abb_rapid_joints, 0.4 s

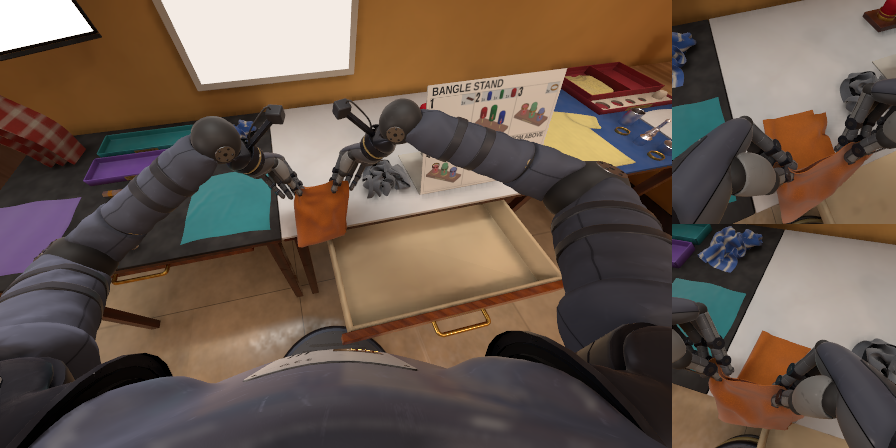R joints 72 37 -75 107 73 -68 75, 498 -21 918, -37 46 -81, 92 11 -36, 0, tips 15 42 126, 23 54 127, 2 52 127, -12 44 119, -28 49 109. L joints 51 39 -50 116 59 -84 82, 490 69 919, -25 -53 -81, -93 -11 36, 0, tips 13 -44 124, 22 -52 126, 3 -50 127, -11 -43 119, -27 -49 109. Torso joints 648. Base. Head -3 58. Camera 119 -4 1345, 53 -3 -85, -5 -100 0
T_ROB_R: MoveAbsJ [71.9,37.4,-74.7,106.6,73.5,-67.7,75.0], vmax, fine, tool0;
T_ROB_R: g_MoveTo 0.0;
T_ROB_R: Set_thumb [15.4,41.6,125.8];
T_ROB_R: Set_index [22.6,54.3,126.8];
T_ROB_R: Set_middle [2.2,52.0,127.1];
T_ROB_R: Set_ring [-12.0,44.4,118.9];
T_ROB_R: Set_little [-27.9,49.1,108.8];
T_ROB_L: MoveAbsJ [51.2,38.6,-49.8,115.9,59.2,-84.2,82.3], vmax, fine, tool0;
T_ROB_L: g_MoveTo 0.0;
T_ROB_L: Set_thumb [13.0,-44.4,124.5];
T_ROB_L: Set_index [22.2,-52.0,126.2];
T_ROB_L: Set_middle [3.1,-50.2,126.8];
T_ROB_L: Set_ring [-11.3,-42.5,118.9];
T_ROB_L: Set_little [-27.1,-48.8,109.3];
Set_torso [648.2];
Set_base [0.0,0.0,0.0];
Set_head [-3.1,58.0];

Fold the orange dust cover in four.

T_ROB_R: MoveAbsJ [71.0,34.3,-75.1,99.1,73.5,-66.8,72.2], vmax, fine, tool0;
T_ROB_R: Set_thumb [21.2,89.6,98.4];
T_ROB_R: Set_index [17.4,24.5,112.0];
T_ROB_R: Set_middle [4.9,36.6,118.5];
T_ROB_R: Set_little [-27.8,49.0,108.7];
T_ROB_L: MoveAbsJ [51.7,36.3,-50.5,107.1,60.3,-81.3,75.3], vmax, fine, tool0;
T_ROB_L: Set_thumb [20.7,-86.6,98.6];
T_ROB_L: Set_index [18.2,-25.4,112.0];
T_ROB_L: Set_middle [5.5,-35.3,118.6];
T_ROB_L: Set_little [-27.1,-48.7,109.3];
Set_base [-0.1,0.0,0.0];
